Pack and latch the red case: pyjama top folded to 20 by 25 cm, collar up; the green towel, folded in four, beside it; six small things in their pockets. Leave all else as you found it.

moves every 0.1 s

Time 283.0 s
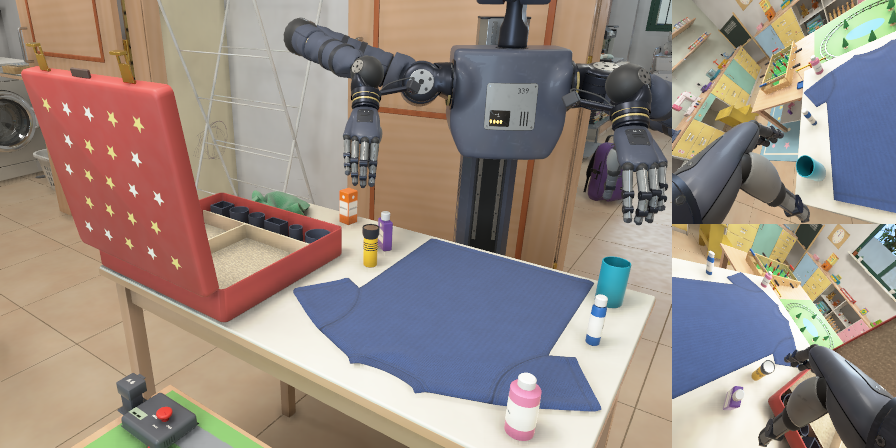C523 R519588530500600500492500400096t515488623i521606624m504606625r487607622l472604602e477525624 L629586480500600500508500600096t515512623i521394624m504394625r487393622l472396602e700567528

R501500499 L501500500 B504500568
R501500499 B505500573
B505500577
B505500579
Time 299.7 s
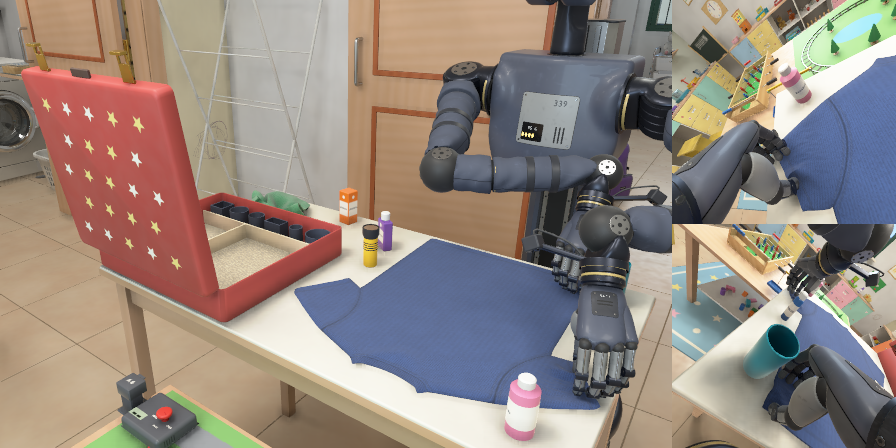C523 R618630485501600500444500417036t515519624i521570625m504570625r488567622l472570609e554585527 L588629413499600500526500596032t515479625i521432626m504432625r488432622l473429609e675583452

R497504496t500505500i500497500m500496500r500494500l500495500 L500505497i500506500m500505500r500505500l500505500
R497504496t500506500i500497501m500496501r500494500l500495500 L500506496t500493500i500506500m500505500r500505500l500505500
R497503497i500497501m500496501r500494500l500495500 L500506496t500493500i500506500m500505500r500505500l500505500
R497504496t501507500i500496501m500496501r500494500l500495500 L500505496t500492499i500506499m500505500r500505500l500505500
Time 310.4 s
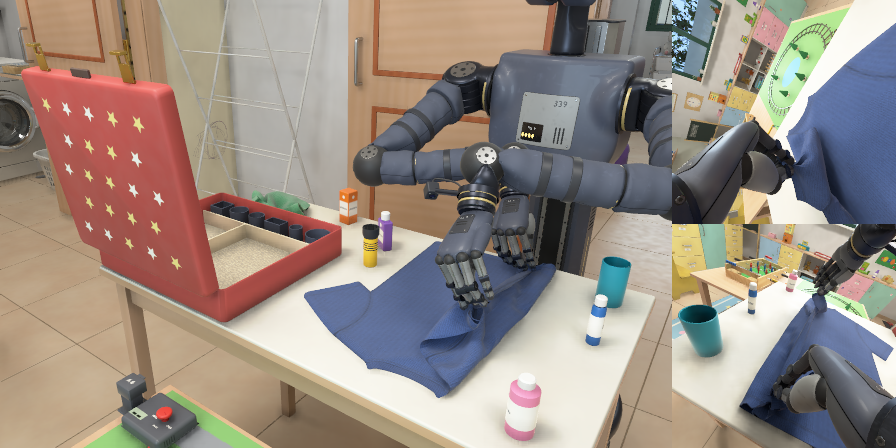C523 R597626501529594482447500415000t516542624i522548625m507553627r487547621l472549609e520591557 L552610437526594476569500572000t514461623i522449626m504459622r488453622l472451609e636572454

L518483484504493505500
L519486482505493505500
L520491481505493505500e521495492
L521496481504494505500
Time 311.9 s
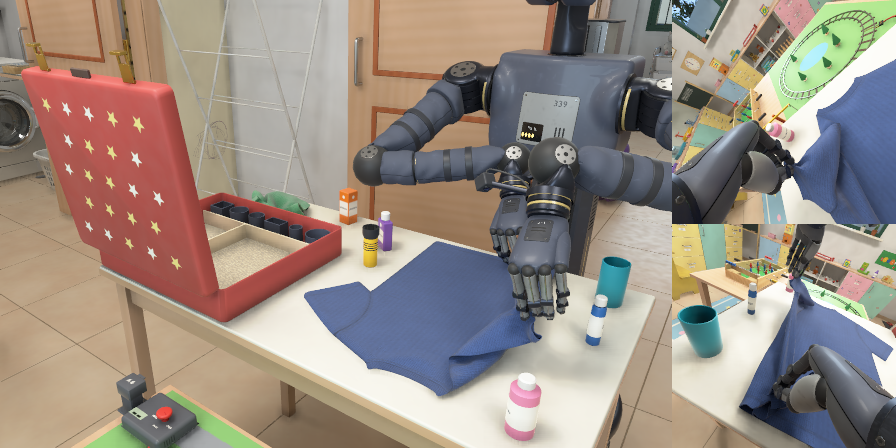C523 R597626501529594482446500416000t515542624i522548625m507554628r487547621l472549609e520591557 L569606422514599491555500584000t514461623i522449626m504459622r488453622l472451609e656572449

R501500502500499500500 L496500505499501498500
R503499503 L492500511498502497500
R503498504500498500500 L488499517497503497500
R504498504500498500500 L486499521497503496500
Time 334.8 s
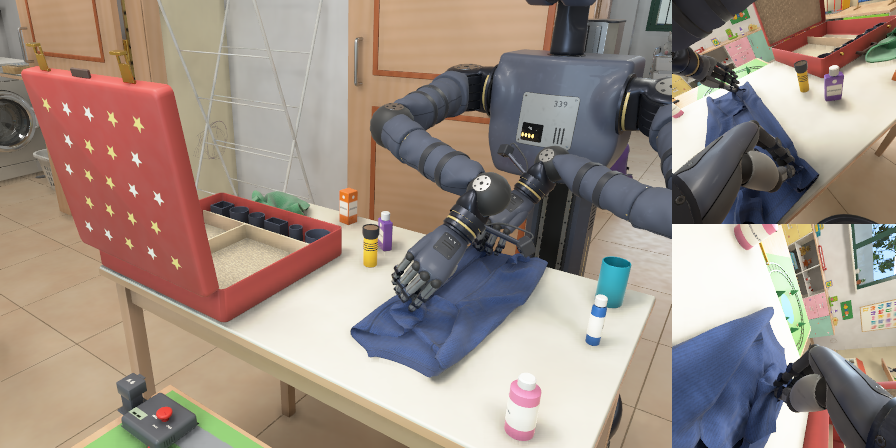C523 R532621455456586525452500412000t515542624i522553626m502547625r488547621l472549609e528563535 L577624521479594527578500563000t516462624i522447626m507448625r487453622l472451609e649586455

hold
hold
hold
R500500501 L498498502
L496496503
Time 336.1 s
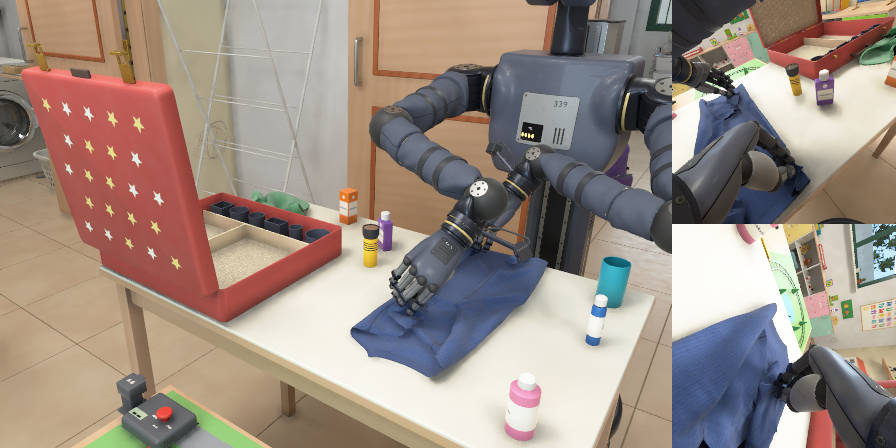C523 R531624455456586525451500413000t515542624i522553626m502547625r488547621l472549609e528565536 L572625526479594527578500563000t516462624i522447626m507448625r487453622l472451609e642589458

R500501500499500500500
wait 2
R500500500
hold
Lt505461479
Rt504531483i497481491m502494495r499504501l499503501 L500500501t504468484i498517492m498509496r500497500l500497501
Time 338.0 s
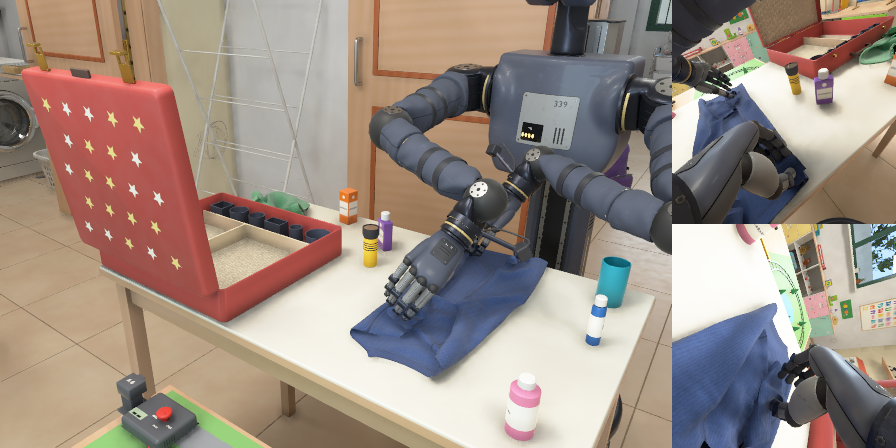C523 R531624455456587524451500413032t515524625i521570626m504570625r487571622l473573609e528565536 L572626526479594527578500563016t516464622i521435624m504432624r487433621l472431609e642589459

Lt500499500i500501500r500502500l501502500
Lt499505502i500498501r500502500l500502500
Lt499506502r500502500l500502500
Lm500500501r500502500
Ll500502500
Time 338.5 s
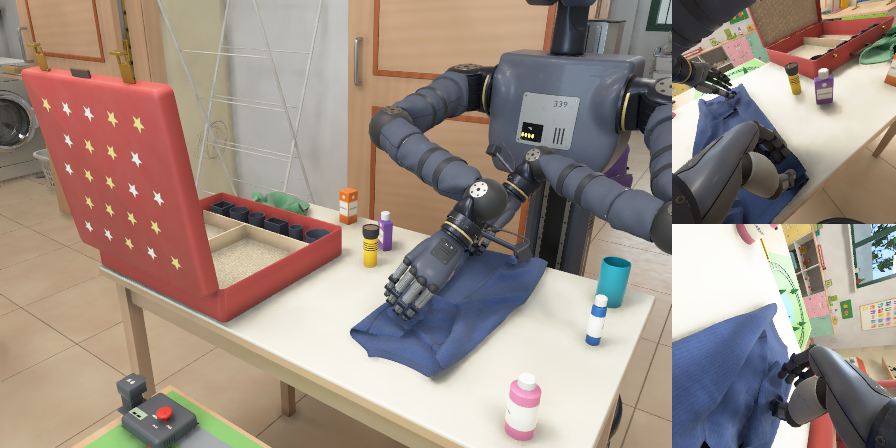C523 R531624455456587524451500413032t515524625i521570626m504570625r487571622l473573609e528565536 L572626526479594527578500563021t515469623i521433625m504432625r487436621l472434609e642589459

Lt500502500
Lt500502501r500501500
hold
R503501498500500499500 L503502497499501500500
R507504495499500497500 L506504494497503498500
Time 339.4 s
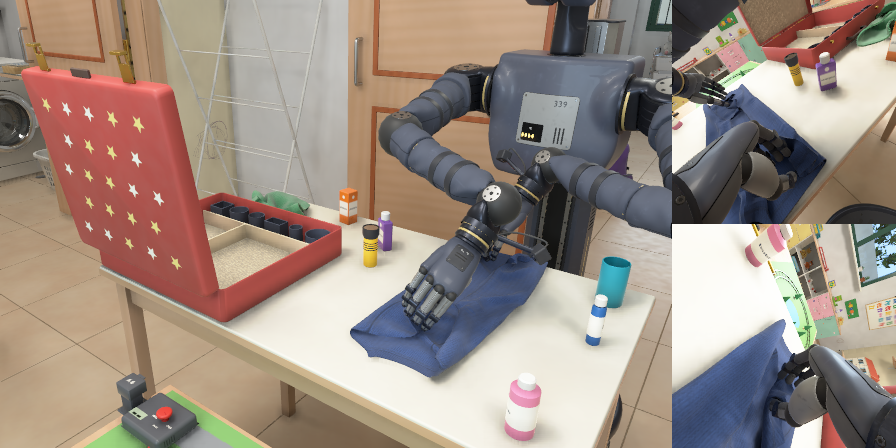C523 R539626450462590521451500413032t515524625i521570626m504570625r487571622l473573609e533567533 L580627519488597519584500555023t515471624i521433625m504432625r488438621l472436609e647585455

R520499486498500496500e514508492 L517499485494507496500t500505500i500497501m500498500r500491500l500491500e517483489
R519498487497500495500e513508494 L517499484494508497500t500505500e520481489
R514492490496499493500 L512494485494507497500m500498500r500494500
R508483493495498491500 L506487487494505497500i500499500
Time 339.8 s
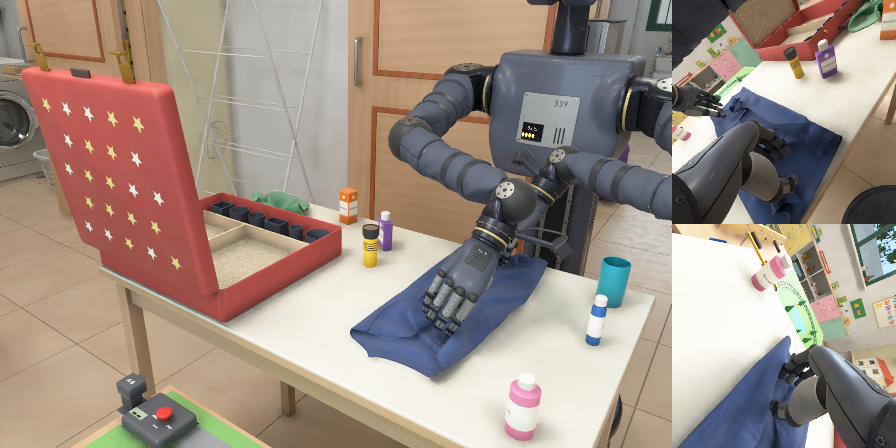C523 R547623444470594517452501412032t515524625i521570626m504570625r487571622l473573609e538569530 L586625513494599511589501546030t515476624i521431626m504430625r487429621l472427609e655577451

R502478496494498491500 L501482488495504497500
R500478497495498491500 L498479488495503497500
R499480498496498492500 L498480487496502498500
R498482498497498494500 L499482484498501499500
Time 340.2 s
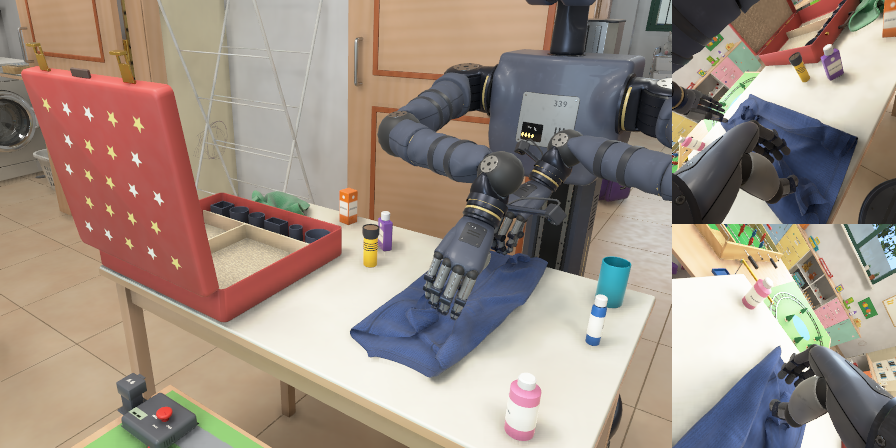C523 R547614443482598509455500411032t515524625i521570626m504570625r487571622l473573609e532567533 L586617507497600505591500542031t515476624i521430626m504430625r487429621l472427609e656569448

R497484499498499496500 L500483482499500499500
R495484500499499497500 L500484481499499499500
R493485501499498497500 L500485480e516482497
R492486502498498497500 L500485480499499500500
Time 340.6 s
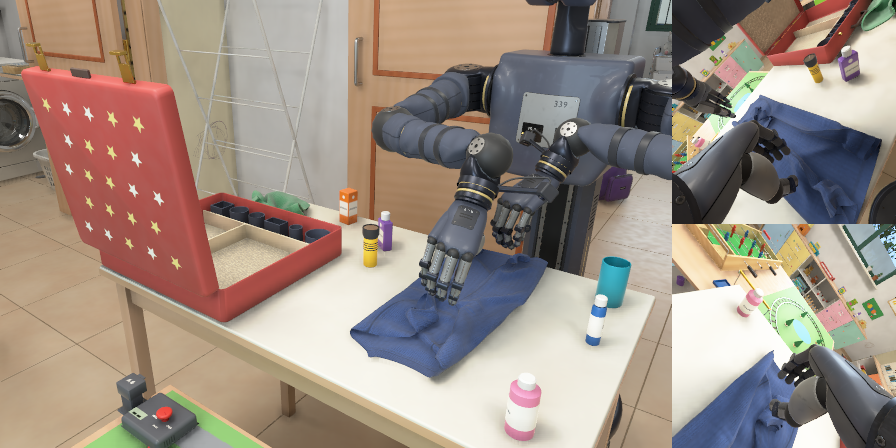C523 R545608442486599507457500410032t515524625i521570626m504570625r487571622l473573609e529565535 L586610498498600504590500543031t515476624i521430626m504430625r487429621l472427609e662562446

R492487503498499497500 L501485480499499500500
R491487504499499497500 L501486480499499500500
R489488505499499497500 L501488479
R488490506499498496500e488494510 L501489478499499499500
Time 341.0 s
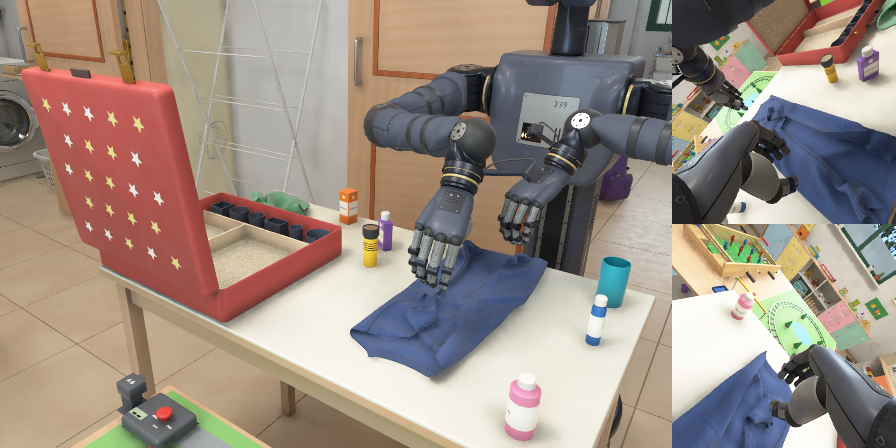C523 R541603444491600505459501409032t515524625i521570626m504570625r487571622l473573609e525564538 L586604489499600502590500544031t515476624i521430626m504430625r487429621l472427609e670557446

R487491506498499497500 L501489478
R486491507498499497500 L500490478499499500500
R485493508499499497500 L501491477499499500500
R484494509499499497500 L502492476
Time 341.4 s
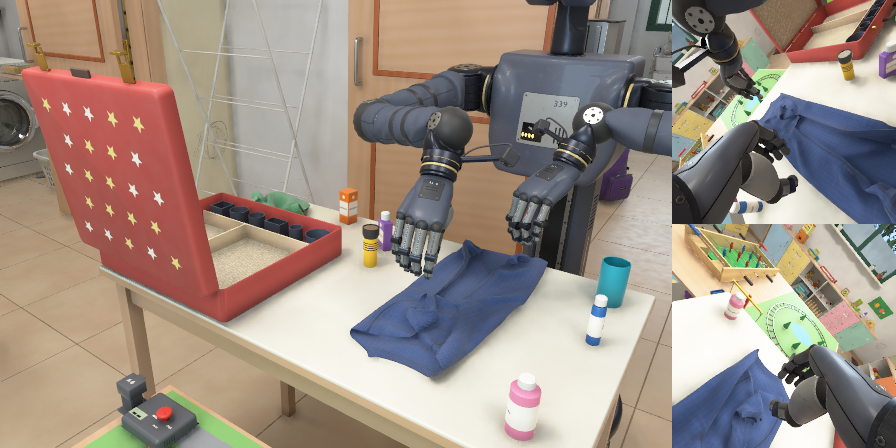C523 R536599447495600502460500408032t515524625i521570626m504570625r487571622l473573609e520562543 L587601480499600501589500545031t515476624i521430626m504430625r487429621l472427609e677554446

R483496509499498497500 L502493476499499500500
R482497510499498497500 L501494477
R485498509499499498500 L501496481
R489498506499500498500 L501498486
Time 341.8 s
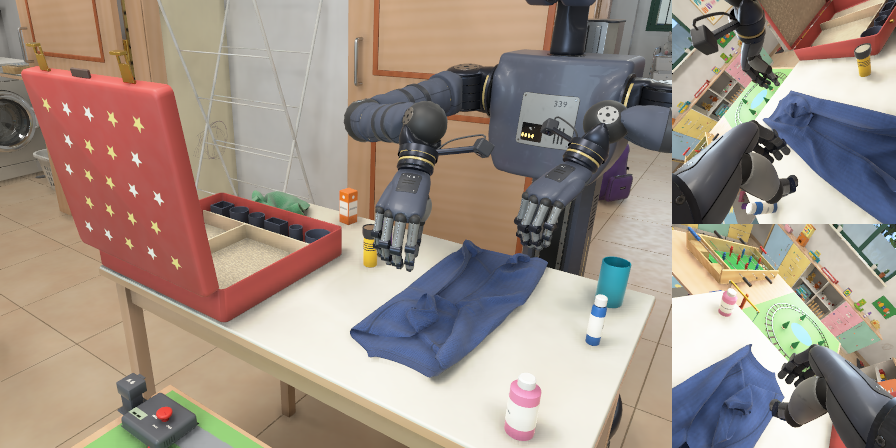C523 R528598451499600500462500407032t515524625i521570626m504570625r487571622l473573609e515563549 L587598470499600500589500546031t515476624i521430626m504430625r487429621l472427609e683553447

R495499503 L501499492
R498500501 L500500497500499499500
L500500500
hold
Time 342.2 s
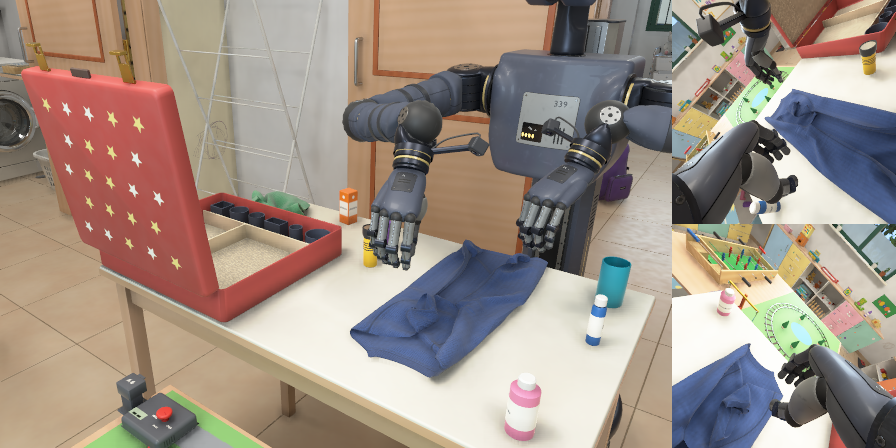C523 R527598451500600500462500407032t515524625i521570626m504570625r487571622l473573609e514564551 L588598469500600500588500547031t515476624i521430626m504430625r487429621l472427609e684553447

R500500501
R500503505501501501500 L503497496
R499507510501502503500 L507494491
R498511515502504504500 L512491485
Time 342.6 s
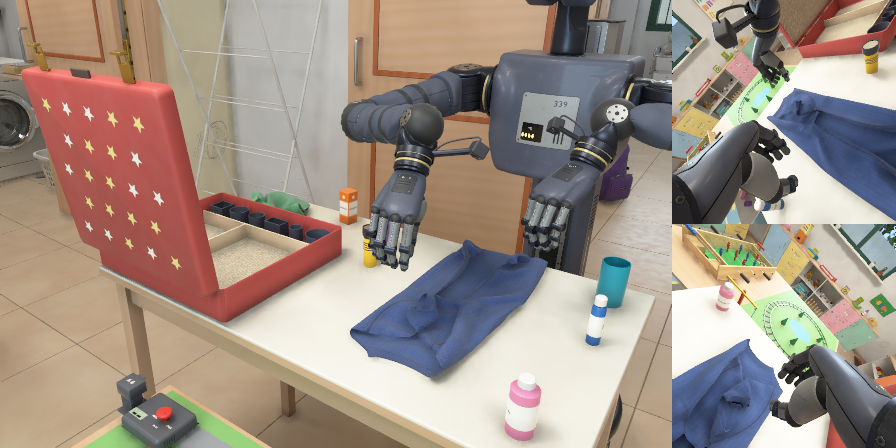C523 R527600454497600501460500408031t515524625i521570626m504570625r487571622l473573609e513564552 L590596466500600500588500547031t515476624i521430626m504430625r487429621l472427609e686553448

R498515519503505505500 L515489481
R499517519503506505500 L516488477e525494507
R499518517503506505500 L515489476e522493508
R500519514503506506500e499505502 L514490475499500500500
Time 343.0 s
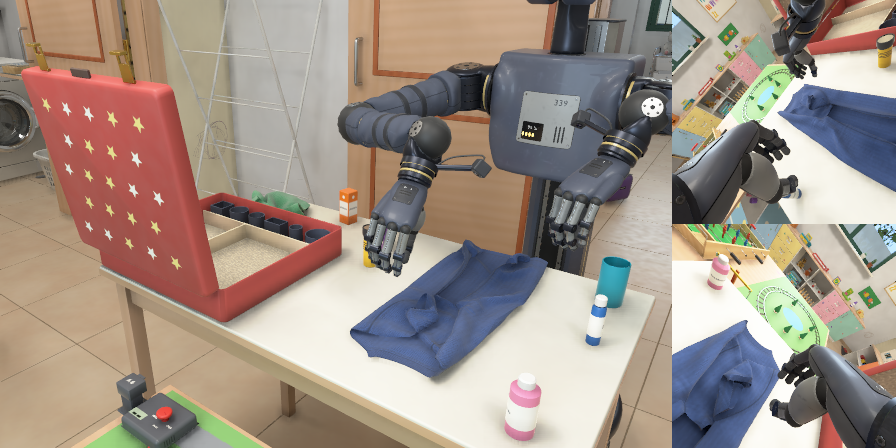C523 R526608462490599506452501412031t515524625i521570626m504570625r487571622l473573609e511566555 L596592456500600500588500547031t515476624i521430626m504430625r487429621l472427609e696550451

R501521513504506506500e501504499 L513490475
R502518509503506506500 L512490474
R505522507503505506500 L513492474
R506523504504503506500 L511492473
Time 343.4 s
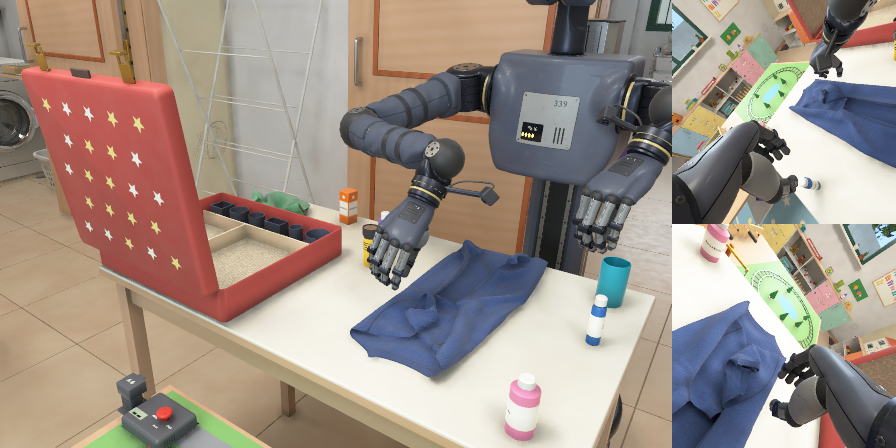C523 R527616466482598512445500416031t515524625i521570626m504570625r487571622l473573609e512569554 L602587445500600500588500547031t515476624i521430626m504430625r487429621l472427609e703550454

R505524503504502505500 L510493472
R507521500503501505500 L508494472
R508516497503500505500 L505496471
R514510490 L503498474
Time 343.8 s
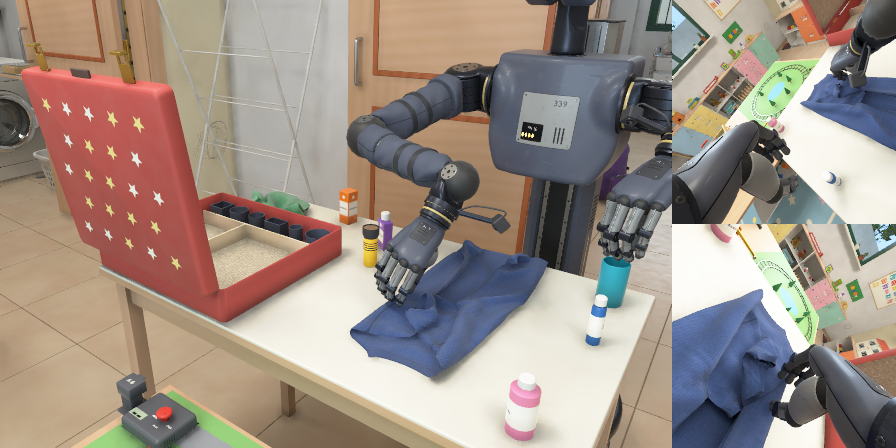C523 R529624466475595516444500417031t515524625i521570626m504570625r487571622l473573609e516573550 L605585434500600500588500547031t515476624i521430626m504430625r487429621l472427609e705550455

R520506485501500501500 L501500478
R523502481e519499478 L498500481
R523500481 L497500483
R523499481 L497500485
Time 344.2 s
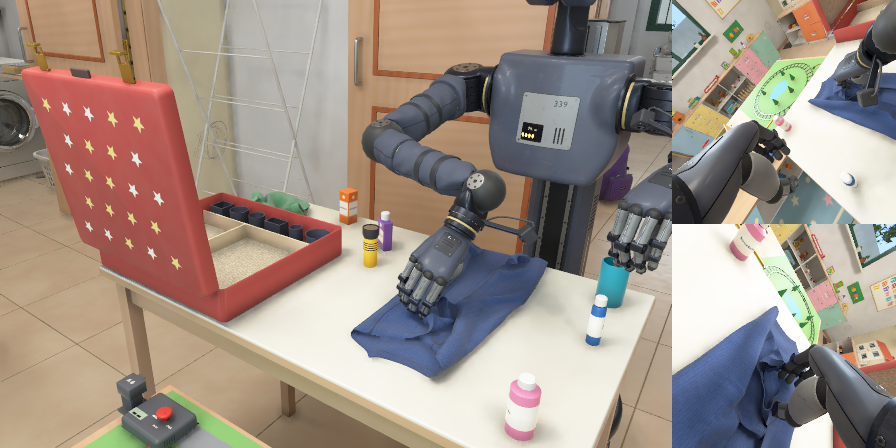C523 R540625458474595517444500417031t515524625i521570626m504570625r487571622l473573609e524573541 L604585424500600500588500547031t515476624i521430626m504430625r487429621l472427609e703550454

R524499481 L497500487
R522499481 L496500486
R520498482 L493500484
R511491486498497497500 L487501483
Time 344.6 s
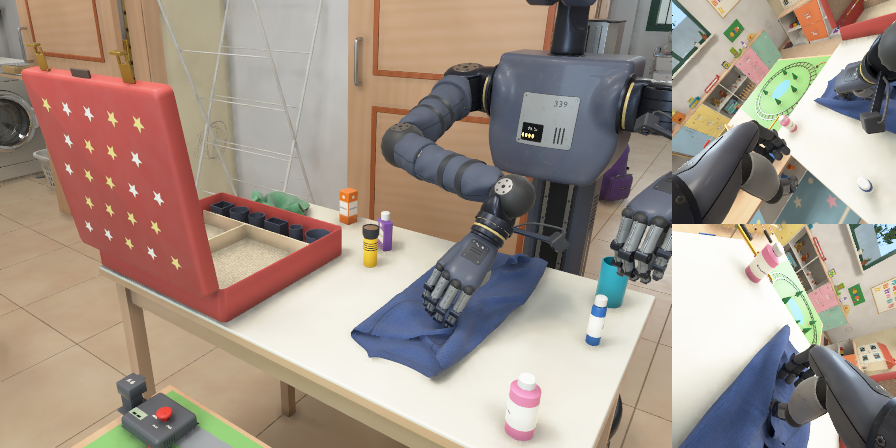C523 R549625450475595517445500417031t515524625i521570626m504570625r487571622l473573609e534573533 L602585418500600500588500547031t515476624i521430626m504430625r487429621l472427609e699550452

R501480491496494494500 L481503485
R493475494495492492500e483488509 L476505489
R491474494495491492500 L474506492
R489480494496493493500 L474508494
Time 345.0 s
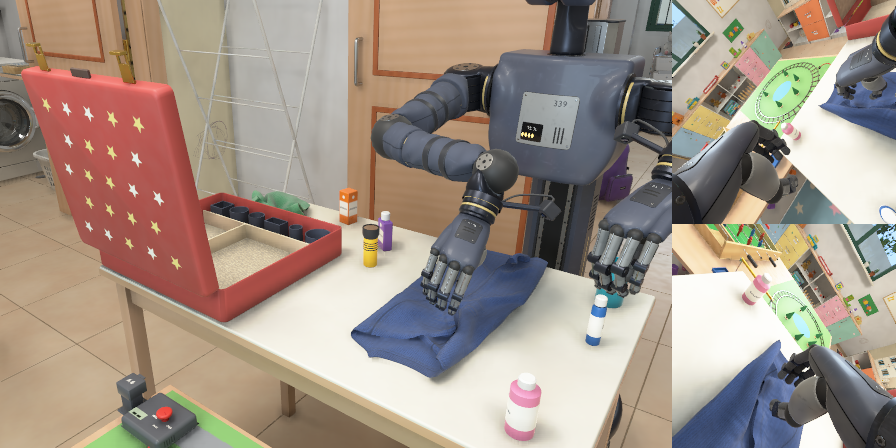C523 R547615446484598508455500411031t515524625i521570626m504570625r487571622l473573609e529569536 L592588413500600500588500547031t515476624i521430626m504430625r487429621l472427609e690551449

R487489495498494495500 L473509496e477499495
R482494498498495496500 L471509500
R478495501498495496500 L471508503
R476496504499496496500 L471509505
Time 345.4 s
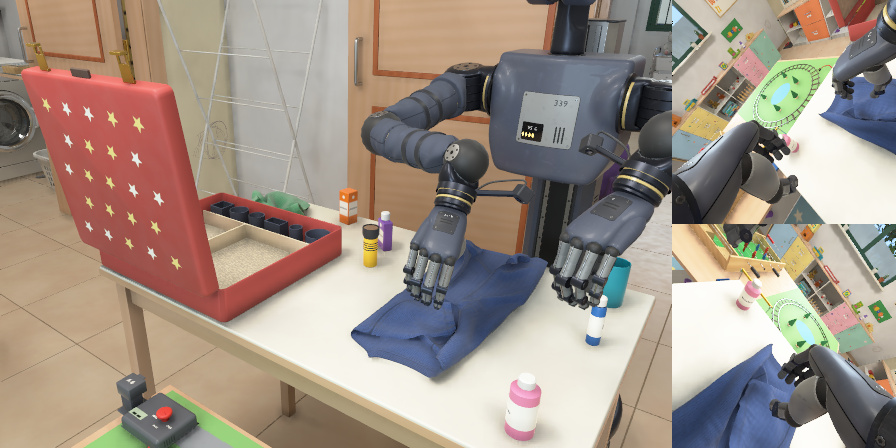C523 R539612446490599505462501408031t515524625i521570626m504570625r487571622l473573609e524569541 L579592413500600500588500547031t515476624i521430626m504430625r487429621l472427609e679551447

R475496505499496497500 L472509506
R475497506498495497500 L473510507
R474498507498495496500 L473511508
R475499507499496496500 L472511508
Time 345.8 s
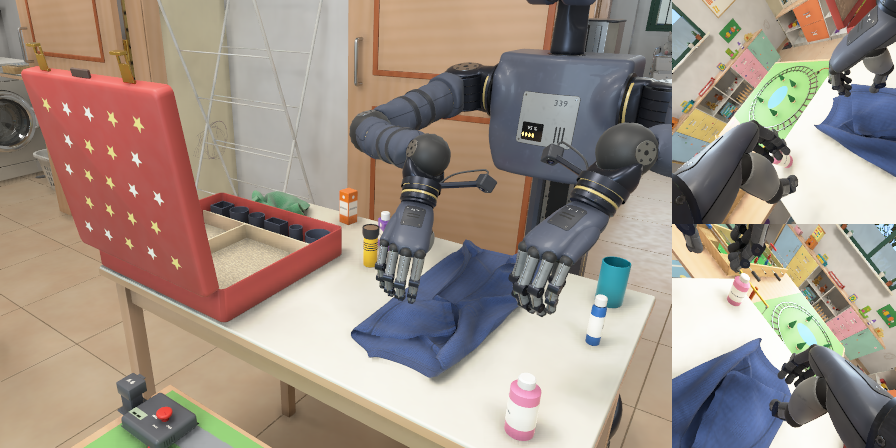C523 R528611448495600502468500405031t515524625i521570626m504570625r487571622l473573609e518569547 L567596416500600500588500547031t515476624i521430626m504430625r487429621l472427609e668553446

R476499506499496497500 L473511508
R479499504499496497500 L474512508e477501501
R482499503499496497500e493499509 L475513508
R485501502499496498500e495498507 L475513508
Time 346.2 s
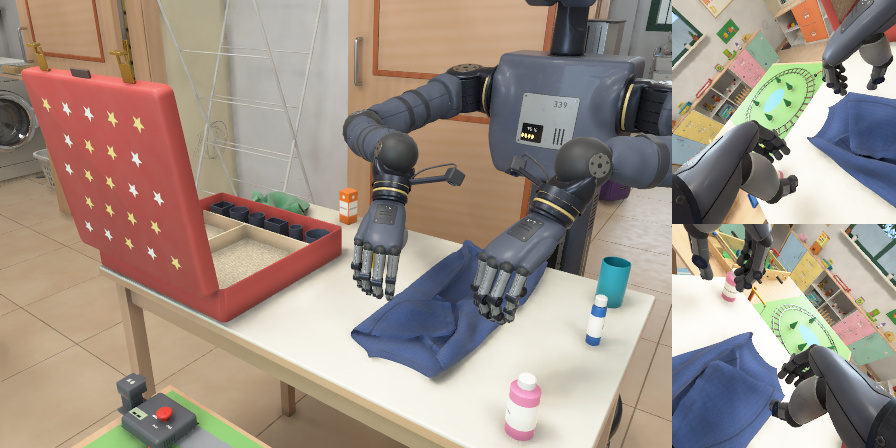C523 R520610449499600500474500403031t515524625i521570626m504570625r487571622l473573609e514570552 L556602419500600500588500547031t515476624i521430626m504430625r487429621l472427609e657554447

R487504501499497499500 L476515508
R489509501 L477518508
R490511500500499500500 L478520508
R492512500500498500500 L479520508
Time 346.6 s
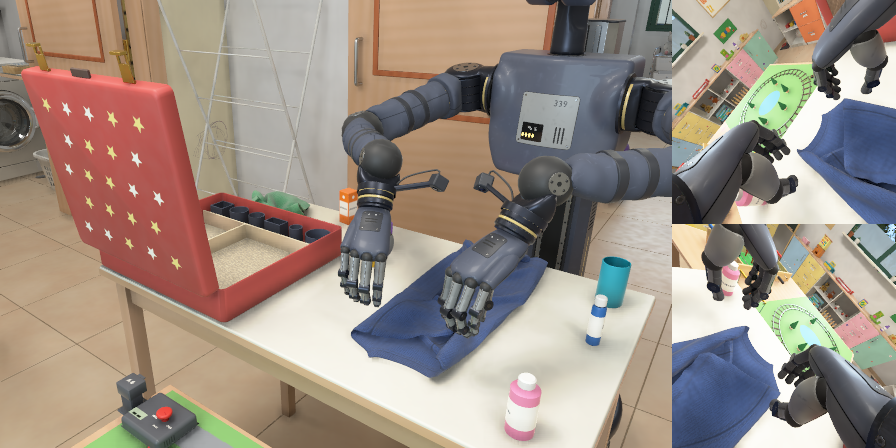C523 R515614450500600500477500403031t515524625i521570626m504570625r487571622l473573609e514571553 L547609422500600500588500547031t515476624i521430626m504430625r487429621l472427609e647557449

R493514500500498500500 L480520508
R495513500500498500500 L484517507
R497509499 L488512505
R498504500 L494506502
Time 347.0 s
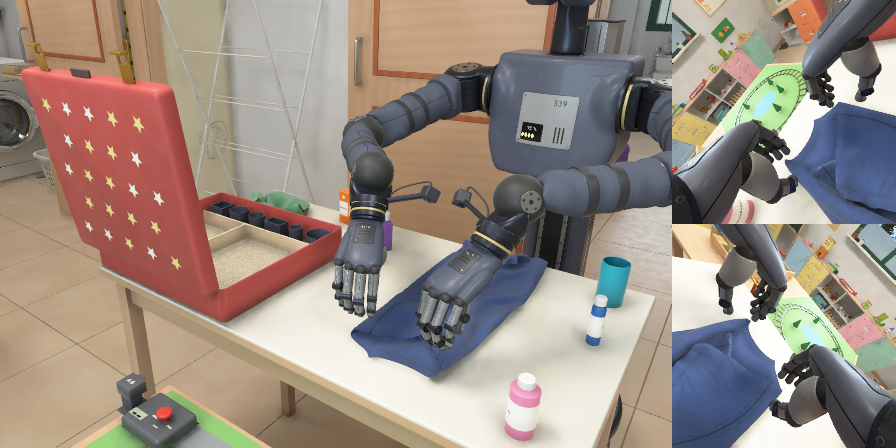C523 R513619449500600500479500402031t515524625i521570626m504570625r487571622l473573609e514573553 L539616425500600500588500547031t515476624i521430626m504430625r487429621l472427609e640561451

R500501500
hold
hold
R500502500 L500503500
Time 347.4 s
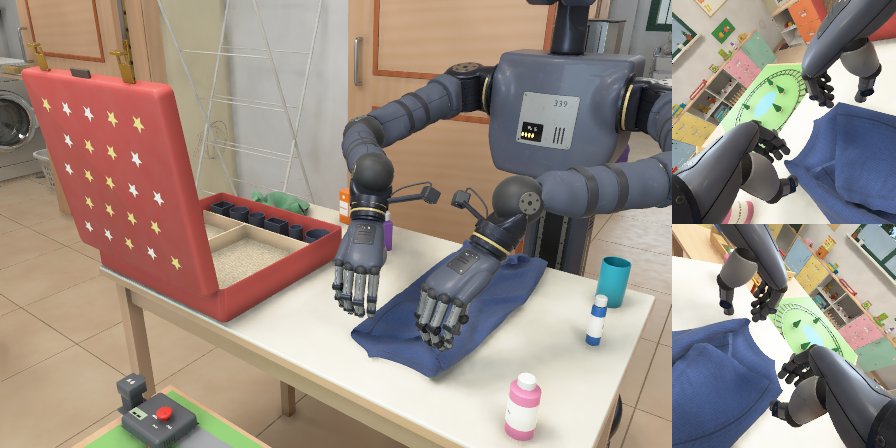C523 R513619449500600500479500402031t515524625i521570626m504570625r487571622l473573609e514573553 L539617425500600500588500547031t515476624i521430626m504430625r487429621l472427609e639562451

R500505500 L500507500
R500509500 L501511500
R500510499 L501513500
R501511499 L500514500
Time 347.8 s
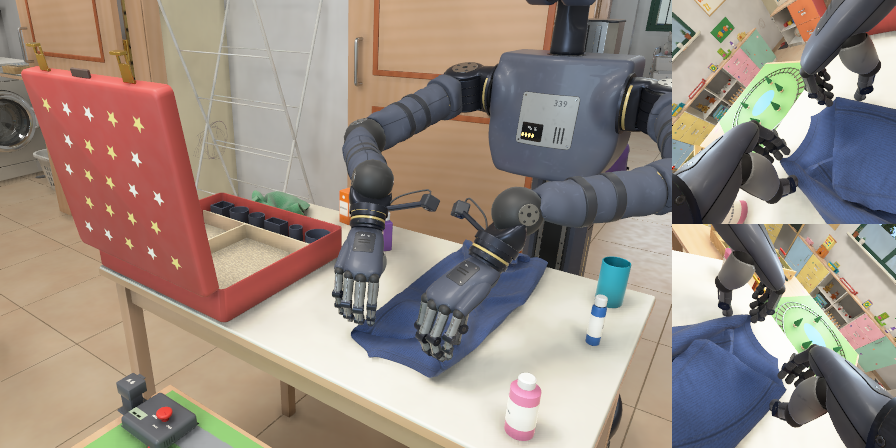C523 R513623449500600500479500402031t515524625i521570626m504570625r487571622l473573609e515575553 L539621425500600500588500547031t515476624i521430626m504430625r487429621l472427609e639564452

R501510499 L500513500
R501510500 L500514500
R501510500 L500513500
R500508500 L500510500
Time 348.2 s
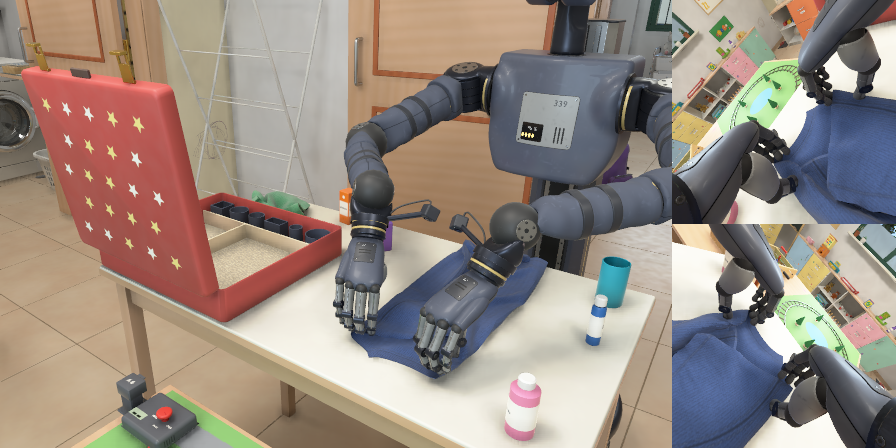C523 R513628449500600500479500402031t515524625i521570626m504570625r487571622l473573609e516577553 L539627425500600500588500547031t515476624i521430626m504430625r487429621l472427609e639567452

R500505499 L501506500
L501503500
hold
R500500500 L500500500
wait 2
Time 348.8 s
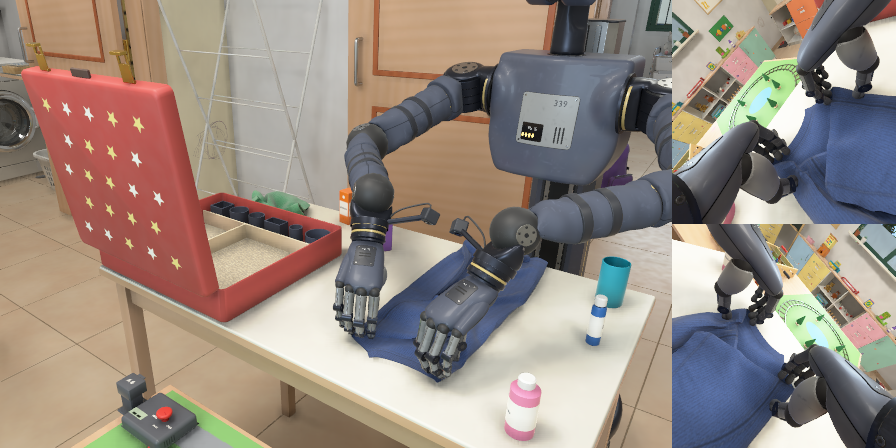C523 R513628449500600500479500402032t515524625i521570626m504570625r487571622l473573609e516578553 L539628425500600500588500547031t515476624i521430626m504430625r487429621l472427609e639568452

R500501500 L500501500
R500503500 L500502500
R500504500 L500504500
R500504501
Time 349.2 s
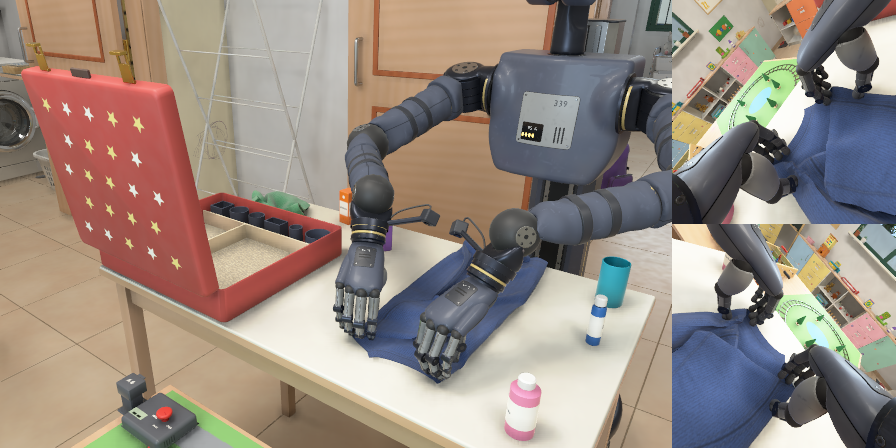C523 R513629449500600500479500402032t515523625i521570626m504570625r487571622l473573609e517578553 L539629425500600500588500547031t515476624i521430626m504430625r487429621l472427609e639568453

L500503500
R500504500 L500504500
hold
R499505500 L500504499
R499505500 Lt501501501
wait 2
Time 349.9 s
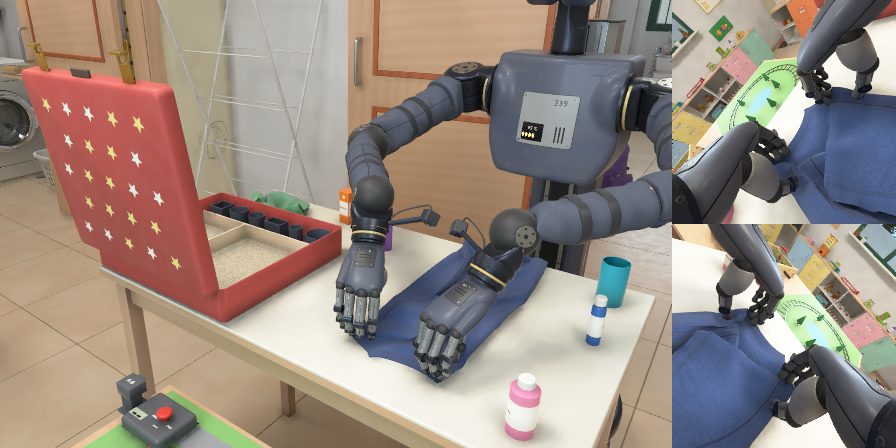C523 R513629449500600500479500402031t515524624i521570626m504570625r487571622l473573609e517578552 L539629425500600500588500547031t514476625i521430626m504430625r487429621l472427609e638569453

Rt501500500 Lt502501500
Rt501505500i500494500m500495500r500495500l500495500 L501505500t501494500i500506500m500505500r500505500l500505500
R500505501
R500505502t500505500i500494500m500495500r500495500l500495500 L502505500i500506500m500505500r500505500l500505500
R499505502t500505500i500493500m500495500r500495500l500495500 L502505500t501494500i500506500m500505500r500505500l500505500
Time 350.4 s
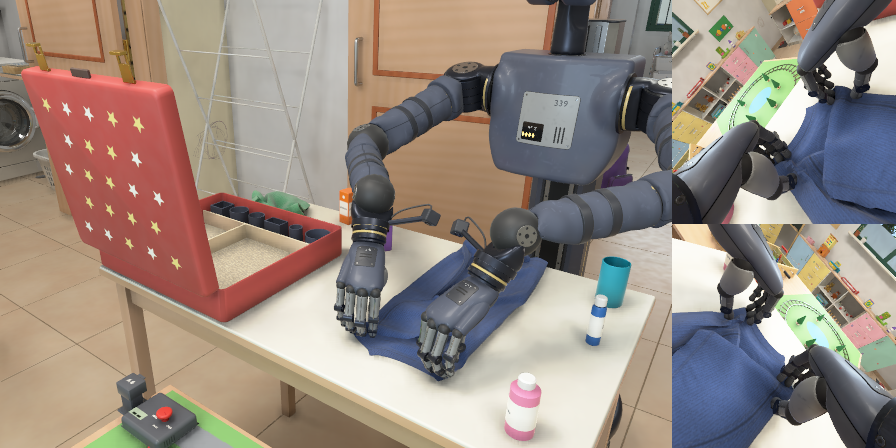C523 R513629449500600500479500402023t515527624i521564626m504565625r487566622l473567609e516578553 L540629425500600500588500547021t514472625i521436626m504435625r487435621l472432609e639569453

R499505502t500505500i500494500m500495500r500495500 Lt501494500i500506500m500505500r500505500l500505500
Rt500505500i500493500m500495500r500495500l500495500 L501505500t501493500i500506500m500505500r500505500l500505500
R500506501t500506500i500493500m500495500r500495500l500495500 L502506500t500493500i500507500m500506500r500505500l500505500
R500506502t500506500i500493500m500495500r500495500 L502506500t501492499i500507500m500506500r500505500l500505500
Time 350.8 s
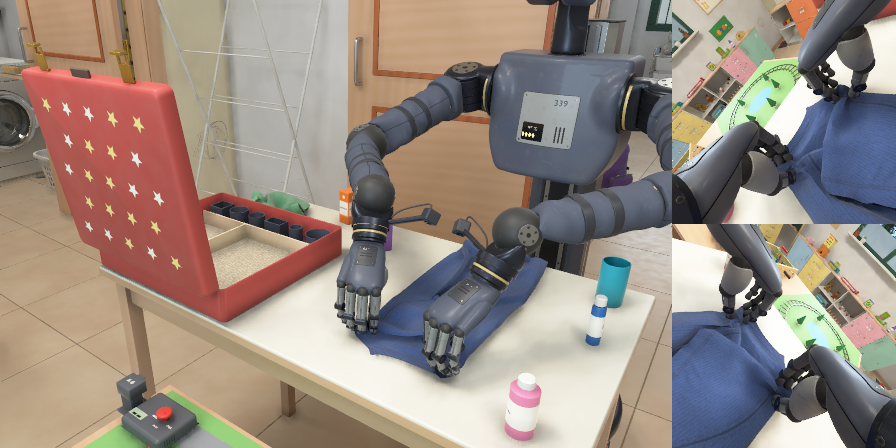C523 R514629450500600500479500402012t514531625i521556626m504559626r487560622l472561609e516579554 L541629426500600500588500547010t514468625i521444626m504442626r487440622l472439609e640568452

Rt501507499i500492499m500494499r500495500l500495500 L501505500t501497499i500507499m500506500r500505500l501506500
R499507502t501507499i500492498m500494499r500495500l500495500 L501505500i500508499m500506500r500505500l501506500
Rt501503499m500494499r501494500l500495500 L501505499i500507498m500506499r500505500l500506500
Rm500494500r501494500l500495500 L501505499m500506499r500505500l500505500
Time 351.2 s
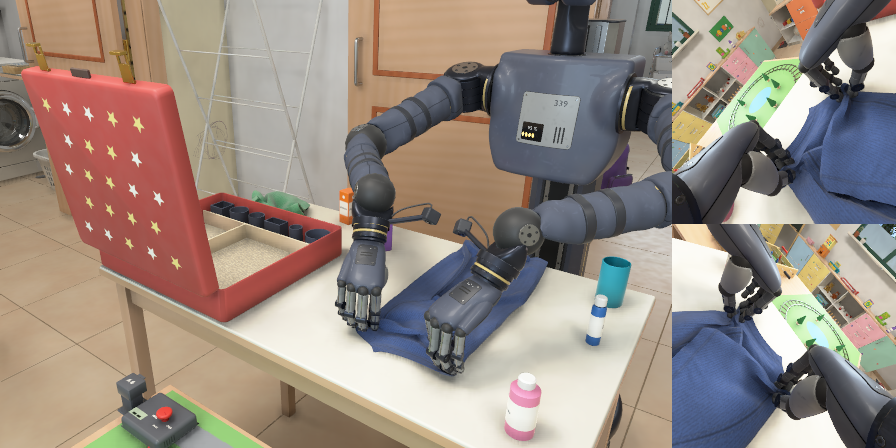C523 R514629451500600500479500402004t515533625i522550625m504555626r487553622l472556609e515579554 L541629426500600499588500547002t515466625i521451625m504448626r487446622l472446609e640568452

Rm500494500r500494500l500495500 Lm500507499r500506500l500505500
Rm500494499r500494500l500495500 L501506500t501485496i499506498m500504498r500506500l500504500
R499506501t500508498i499497499m500497498l500496500 Lt503470488i498514494m501507496
Rt502522492i498489495m501494496 Lt505460479i497520489m501510493
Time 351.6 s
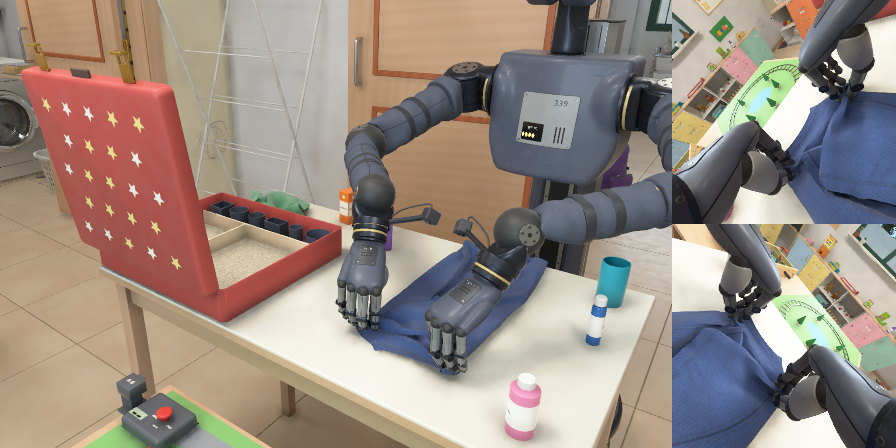C523 R514629451500600500479500402002t515534624i521550625m504551626r487547622l472550609e515579554 L541629426500600499588501547000t514464624i520451625m504450625r487452622l472450609e641569452

Rt504535484i498482491m501491494r500499499 L500506499t506461479i498521489m501511494
Rt505539480i498479489m501489494 Li499522489
Lt506462480
Ri498478489 Li498523488m503510495
Ri498477489m500488494 Lt506461480
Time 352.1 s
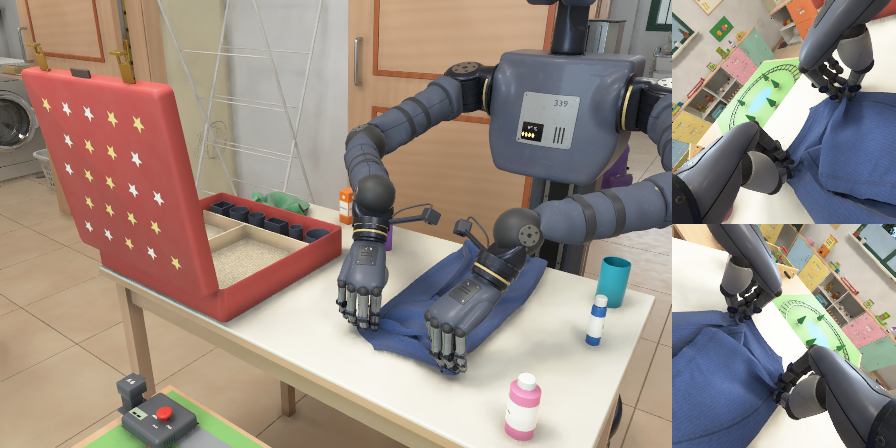C523 R514629451500600500479500402000t516536624i521551626m505551626r487547622l472549609e515579554 L541629426500600499588501547000t515463624i521450625m502452625r487453622l472451609e641569452

Li497524488
Rt505538480
Rt505539480i497476488m503488494
Lt505460479m503511495
hold
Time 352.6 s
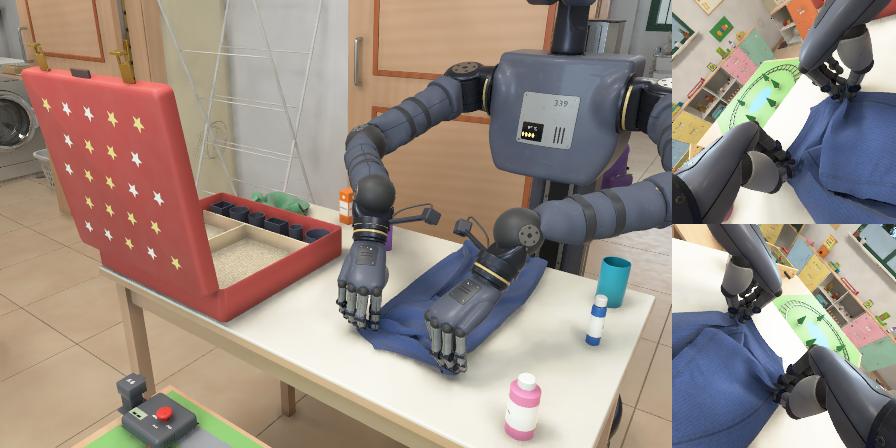C523 R514629451500600500480500402000t515536624i521550626m502550626r487547621l472549609e515579554 L541629426500600499588501547000t515463624i522450625m503452625r487453622l472451609e641569452

R499502501m503488494 L502502500m503511494
R500496503499501500500 L503496501500500501500
R501488505t505540479 L505488503500499502500
R504480508498501501500m503487493 L507479506499498502500
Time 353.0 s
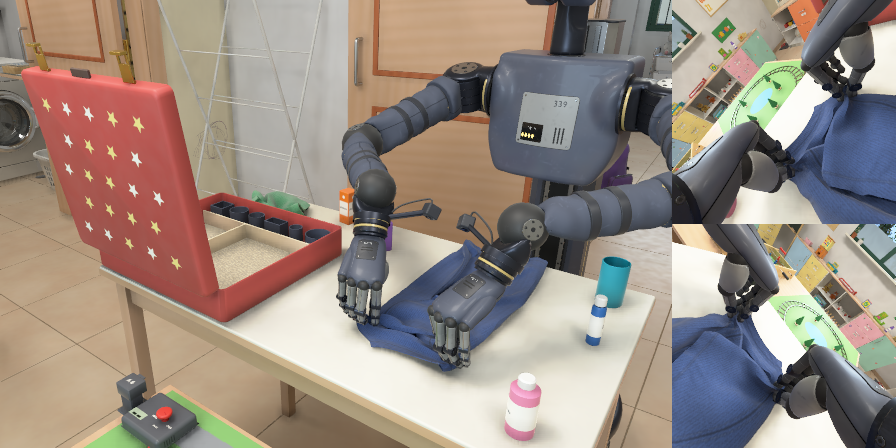C523 R514626452500600499479498402000t515536624i521550626m502550626r487547621l472549609e514578556 L542626427498600499588502547000t515463625i522450626m503453625r487453622l472451609e643568451

R506475509497502501500 L508475508499499502500
R507476510497502500500 L508476509499499503500
R508477511497501501500 L509478510499499503500
R509478512497501501500 L510479511498499503500
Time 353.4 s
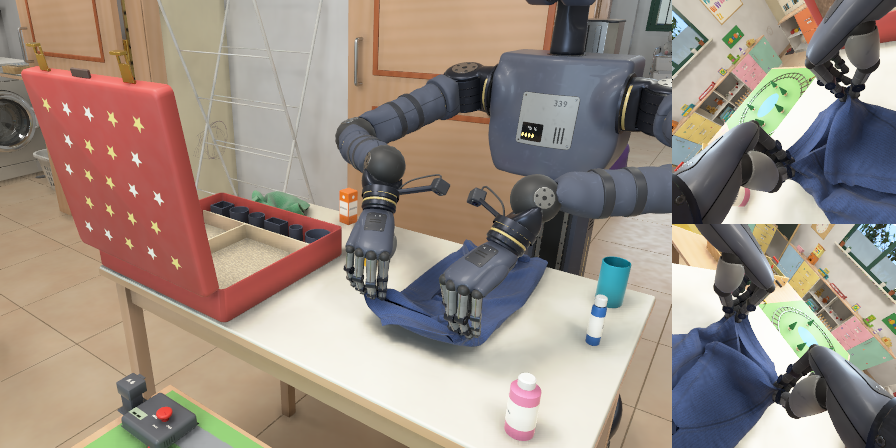C523 R518616456498600493476493403000t516536624i522550626m505550626r487547621l472549609e510576562 L546616431494600497587507549000t515462625i522450626m503453625r487453622l472451609e650564448

R509478513497501501500 L511479513498499503500
R510479514497500500500 L511479513499499503500e516489496
R511481514496500500500 L511480513499499503500
R511482515497501501500e493493512 L512482514499499503500
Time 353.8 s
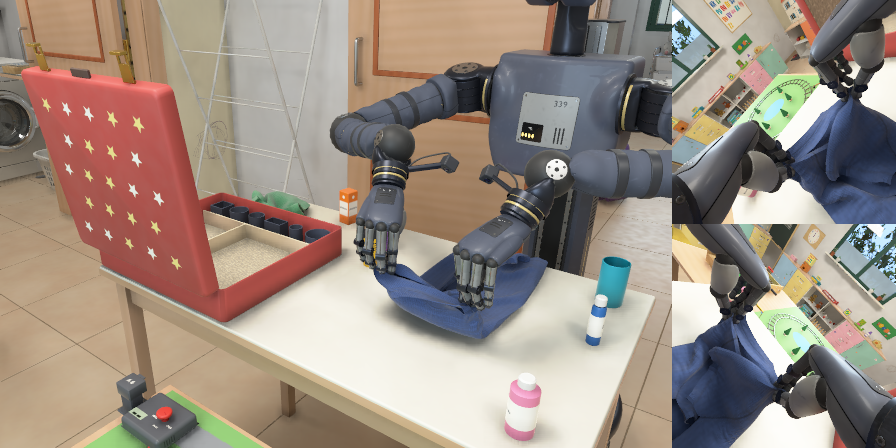C523 R521608461497599488476488404000t516536624i522550626m505550626r487547621l472549609e507575567 L550608436490599495586512550000t515462625i522450626m503453625r487453622l472451609e657560447

R512483516497501501500 L512482516498499503500
R513483516497501501500 L513483516498499502500
R511486515498501500500 L511486514499500502500
R507490511499500500500 L507490510
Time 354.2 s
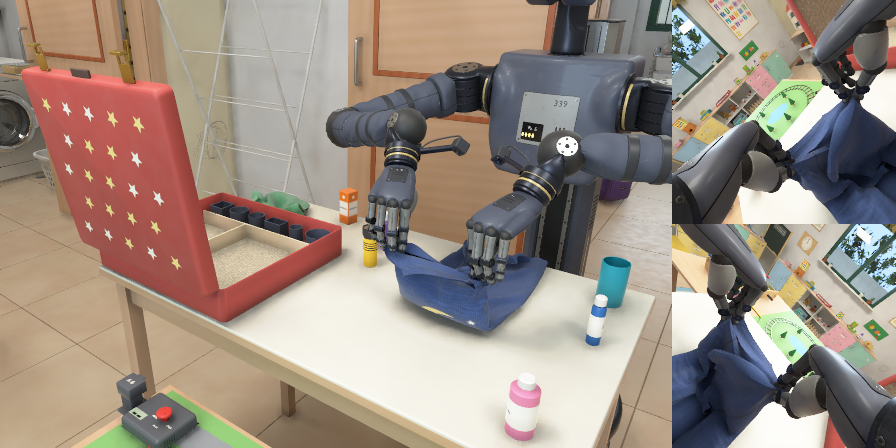C523 R526600468496599484474484405000t516536624i522550626m505551626r487547621l472549609e504573572 L555600442486599492585517550000t515462624i522450626m503453625r487453622l472451609e663558446

R504495506499500500500 L504495506500500501500
hold
L501500501
R500500500
hold
